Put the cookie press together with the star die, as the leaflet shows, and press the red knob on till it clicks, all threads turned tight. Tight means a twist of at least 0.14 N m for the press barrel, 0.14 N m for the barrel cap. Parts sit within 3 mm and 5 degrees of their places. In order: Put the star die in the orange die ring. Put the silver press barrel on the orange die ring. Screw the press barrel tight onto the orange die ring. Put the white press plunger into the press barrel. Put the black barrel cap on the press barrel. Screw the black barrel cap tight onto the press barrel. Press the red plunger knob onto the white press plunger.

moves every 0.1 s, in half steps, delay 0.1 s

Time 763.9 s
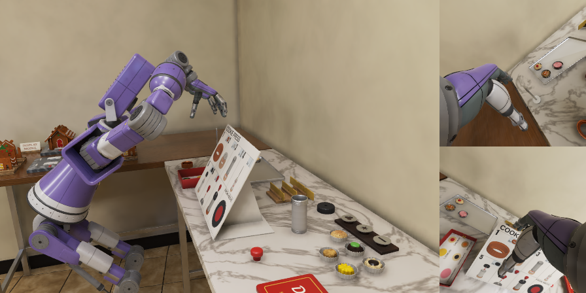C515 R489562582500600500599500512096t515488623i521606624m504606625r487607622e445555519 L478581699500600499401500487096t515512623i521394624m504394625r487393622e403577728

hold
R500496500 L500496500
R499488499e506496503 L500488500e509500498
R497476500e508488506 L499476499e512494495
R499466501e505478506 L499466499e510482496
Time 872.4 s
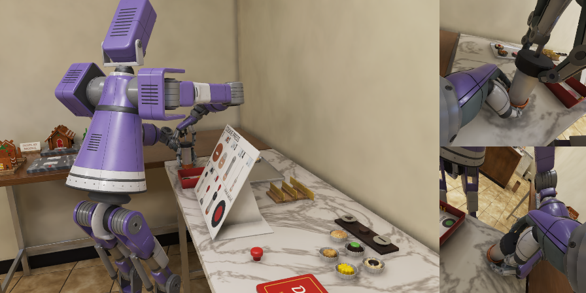C515 R457612666500600500401500485055t511511624i525580625m507582626r490543556e514548610 L457638668509564424401500488036t513488624i516421626m506455563r490457555e372591660

Rt501498500i500502500m500502500 Lt500501500i500498500
Rt501496500i500506500m500505500r500499501 Lt500504500i500495500m500500501r500501501
Rt502493500i499510500m500507500r500498505 Lt501510500i500490500m500501505r500502505
Rt503495500i499507500m500504500r500497506 Lt502508500i500491500m500501506r500503506
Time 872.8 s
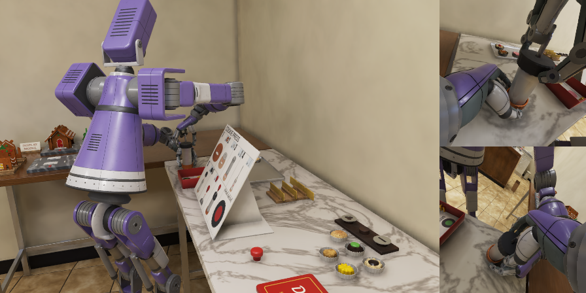C515 R457612666500600500401500486065t512507624i525587625m507588626r490542557e514548610 L457638668509564424401500488043t513493624i515414626m506456564r490458557e372591660

Ri499503500r500498507 Lm500500506r500502507
Rr500499505 Lm500500506r500501505
Rt501500500i499499500r500500504 Lm500500505r500500504
hold
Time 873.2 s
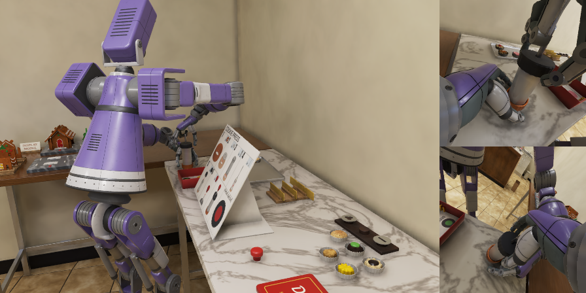C515 R457612666500600500401500486070t514504624i524590625m507589626r490540565e514548610 L457638668510564424401500487051t515498624i515409626m506456572r490460565e372591660

Lm500500502
R500498500500498500500
R500492500500478500500
R500484500500454500500 L500498503
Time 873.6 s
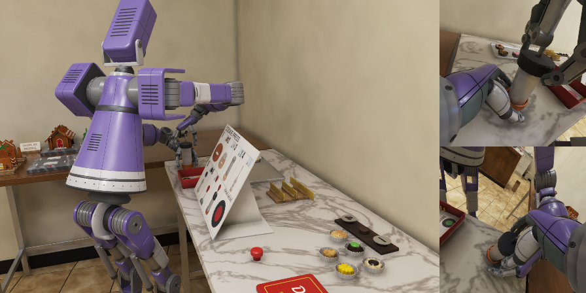C515 R457611666500600500402500479070t515504624i523589625m507589626r490540566e513548611 L457638668510564424401500487051t515498624i515409626m506456574r490460566e372591660

R499476501500428500500 L496486517
R499468501500408500500 L495472534
R499464501500400500500 L495466542
R499466501500398497500 L495464537
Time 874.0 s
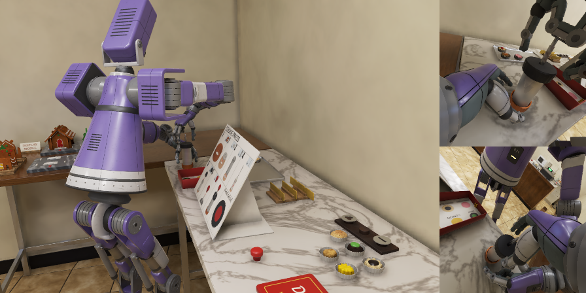C515 R457604666499600500442500419070t515504624i523589625m507589626r490540566e500545622 L456632675510564424401500487051t515498624i515409626m506456574r490460566e374588662

R499464499500396497500 L497460524
R499464499499396499500e436450534 L498454510
R500464500499396499500e442426525 L500436500
R500464500500396497500e451420515 L501416499
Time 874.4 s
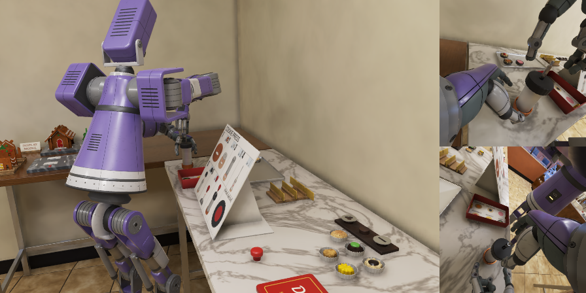C515 R457597666500600500506500400070t515504624i523589625m507589626r490540566e487535630 L456622677510564424401500488051t515498624i515409626m506456574r490460566e372584665

R499466499500398497500e467434505 L500404500
R500466500500404500500e485448498 L500398500
R500472500499418501500 L500402500
R500476500500438500500e496460493 L501406501
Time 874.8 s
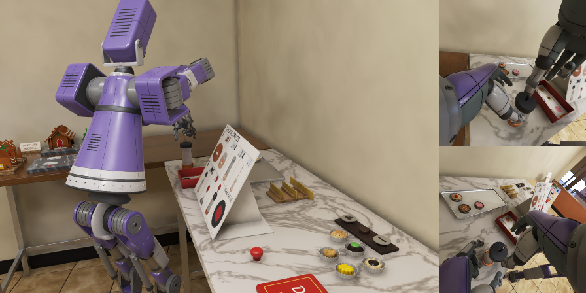C515 R457590666500600500570500428070t515504624i523589625m507589626r490540566e483523630 L456601677510565424401500487051t515498624i515409626m506456574r490460566e368577669

R500490500500466500500 L501430499
L500448500
R500502500500500500500 L500474500
R500500500
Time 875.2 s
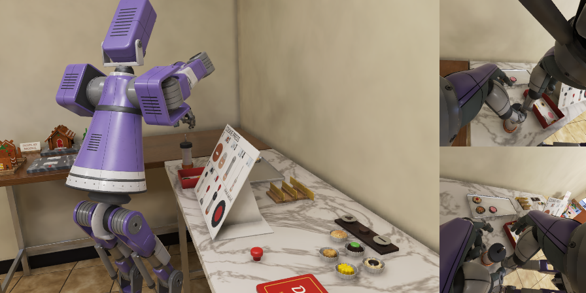C515 R457589666500600500580500440070t515504624i523589625m507589626r490540566e483519629 L456589677509564424401500488051t515498624i515409626m506456574r490460566e367573672

L500500500
hold
hold
B497501493
B492502481
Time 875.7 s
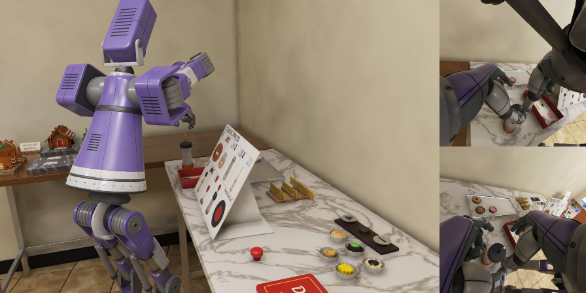C515 R457589665500600500579500439070t515504624i523589625m507589626r490540566e483519628 L457589676509564424401500488051t515498624i515409626m506456574r490460566e368573672

B485504466
B479505453
B475507442
B472508434
